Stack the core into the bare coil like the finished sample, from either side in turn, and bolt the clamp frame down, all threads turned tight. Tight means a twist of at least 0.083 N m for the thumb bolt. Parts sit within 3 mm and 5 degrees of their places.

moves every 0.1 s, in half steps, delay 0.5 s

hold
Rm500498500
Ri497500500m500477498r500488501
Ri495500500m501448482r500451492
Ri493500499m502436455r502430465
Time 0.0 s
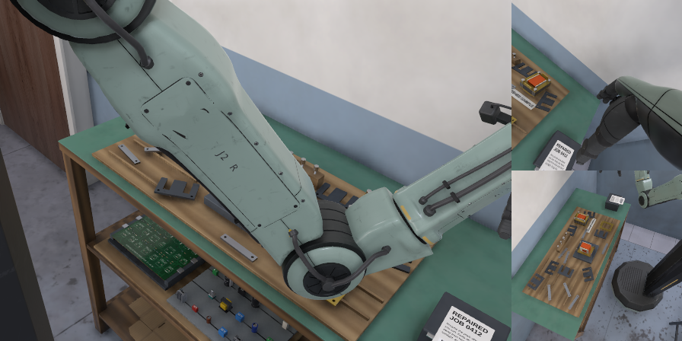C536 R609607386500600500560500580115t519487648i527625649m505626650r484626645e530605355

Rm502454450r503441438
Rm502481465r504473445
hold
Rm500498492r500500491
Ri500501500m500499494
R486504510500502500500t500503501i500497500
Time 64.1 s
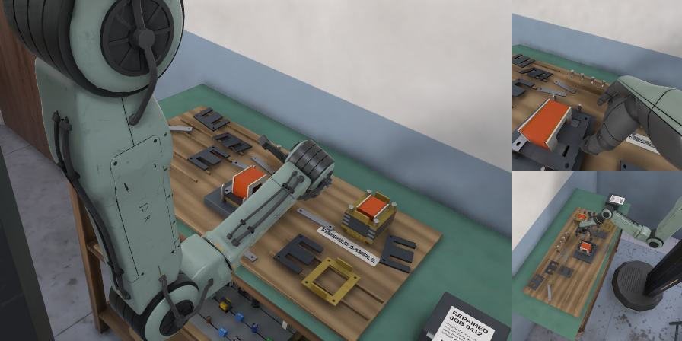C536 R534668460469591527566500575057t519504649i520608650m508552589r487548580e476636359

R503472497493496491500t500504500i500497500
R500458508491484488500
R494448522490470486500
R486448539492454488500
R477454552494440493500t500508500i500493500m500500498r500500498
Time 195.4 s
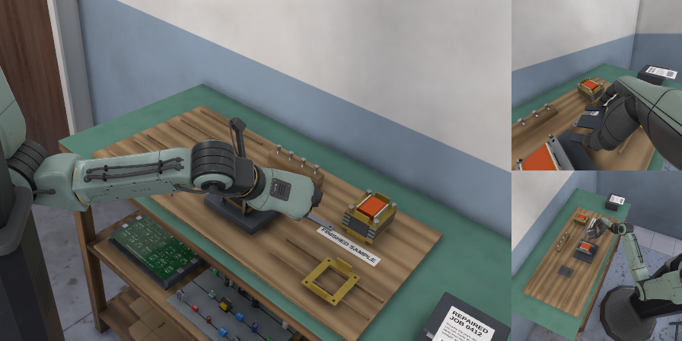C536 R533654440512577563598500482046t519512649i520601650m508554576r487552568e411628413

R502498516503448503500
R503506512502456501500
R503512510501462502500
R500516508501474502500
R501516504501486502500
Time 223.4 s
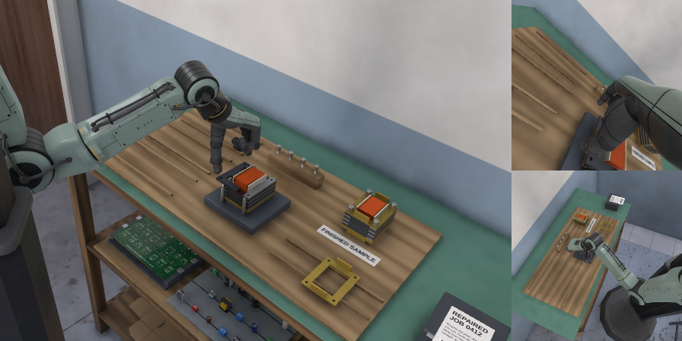C536 R503661482507600494567500575057t519504649i519608650m508552589r487548580e409628423

R512500491
R507500494t499501499
R503500495
hold
hold
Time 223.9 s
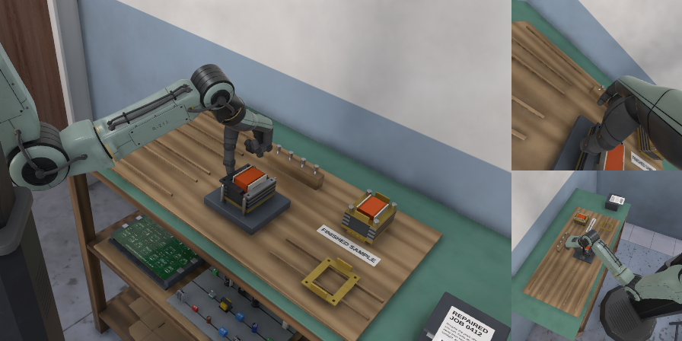C536 R510663482506600494566500575057t520504649i519608650m508552590r487548580e415627425

R502498499t497500500
hold
Rt496500500i500499500
R497494503t496497500i500503500
R491484507t496492500i500507500
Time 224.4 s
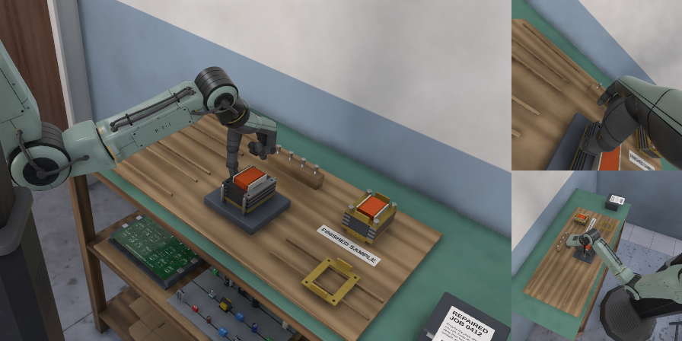C536 R512663481507600494567500575056t521505648i519608650m508552590r487548580e416627424

R492468502t496488500i500510500
R498454492t499489500i500508500
R516456467t502495500i500505500
R535470439501500504500t503500500
R551486420
R556496410503500503500
R556504408
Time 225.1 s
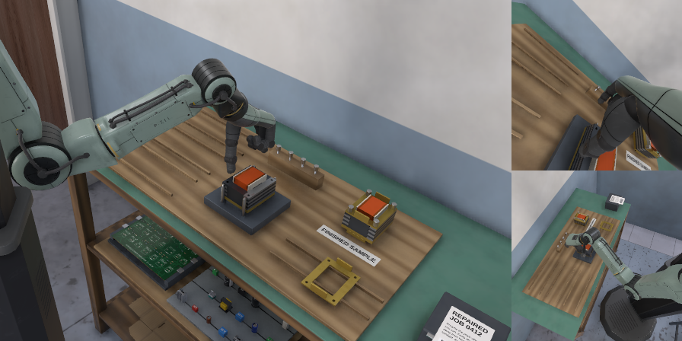C536 R511657481507600494567499575071t517494649i519617650m508552590r487548580e416627425

R558510407501500502500
R556514410501500502500
R556518410501500502500
R556520408501500502500
R556520408501500502500
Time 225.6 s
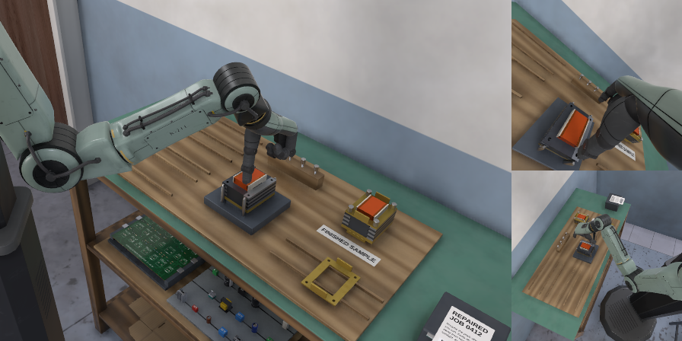C536 R522652462505600497566499575074t519493649i519620650m508552590r487548580e423625422

R556518408501500502500
R554518410501500502500
R553518413
R550516418500500500500
R539512437502500499500
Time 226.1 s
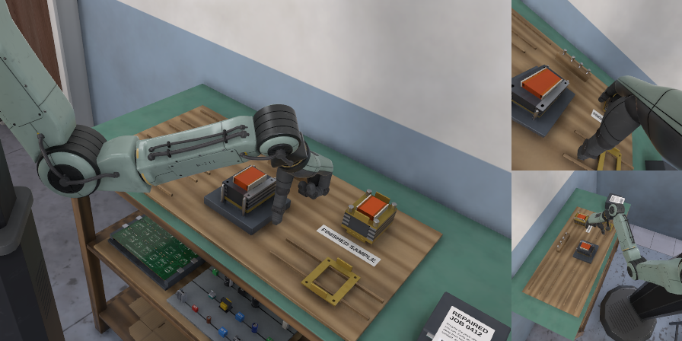C536 R537657436502600498566500575075t519493648i519620650m508552590r487548580e435621414

R524508460
R511504480
hold
hold
hold
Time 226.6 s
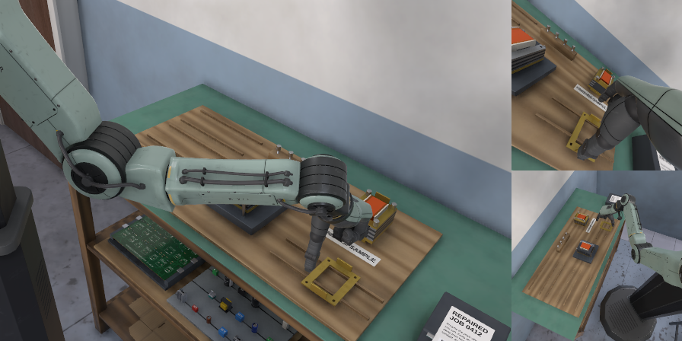C536 R552662412500600500566500576075t519493648i519620650m508552590r487548580e450611403

R500500500
R500504500
R500516500
R498530501
R500536500
